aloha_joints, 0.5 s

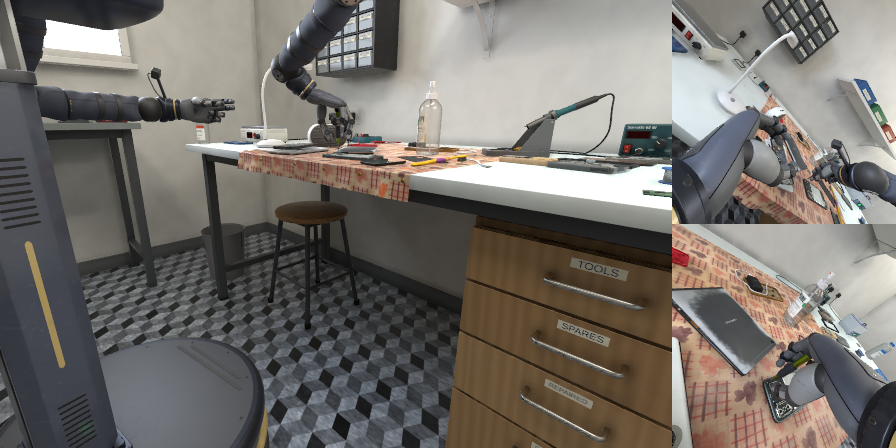R joints 75 14 -108 83 36 -94 128, 588 -106 817, 15 -12 -98, 68 -71 19, 23, tips 15 28 125, 24 66 125, 7 66 125, -10 41 66, -21 39 60. L joints -17 27 7 103 121 -36 -3, 469 231 905, 29 -96 0, -96 -29 0, 35, tips 15 -22 124, 24 -72 125, 6 -72 125, -10 -40 66, -22 -39 59. Torso joints 703. Base. Camera -222 -693 856, 77 56 -29, 59 -81 0
[-0.291, 0.470, 0.119, 1.800, 2.104, -0.628, -0.061, 0.36, 0.015, -0.022, 0.124, 0.024, -0.072, 0.125, 0.006, -0.072, 0.125, -0.010, -0.040, 0.066, -0.022, -0.039, 0.059, 1.301, 0.243, -1.883, 1.443, 0.631, -1.641, 2.227, 0.24, 0.015, 0.028, 0.125, 0.024, 0.066, 0.125, 0.007, 0.066, 0.125, -0.010, 0.041, 0.066, -0.021, 0.039, 0.060, 0.703, 0.000, 0.000, 0.000]

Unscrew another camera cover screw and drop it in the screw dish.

[-0.285, 0.472, 0.114, 1.797, 2.101, -0.625, -0.057, 0.36, 0.016, -0.022, 0.124, 0.024, -0.071, 0.125, 0.006, -0.072, 0.125, -0.010, -0.040, 0.066, -0.021, -0.039, 0.059, 1.287, 0.238, -1.891, 1.423, 0.632, -1.622, 2.222, 0.13, 0.015, 0.034, 0.125, 0.024, 0.061, 0.125, 0.007, 0.062, 0.125, -0.010, 0.041, 0.066, -0.021, 0.039, 0.059, 0.703, 0.000, 0.000, 0.000]
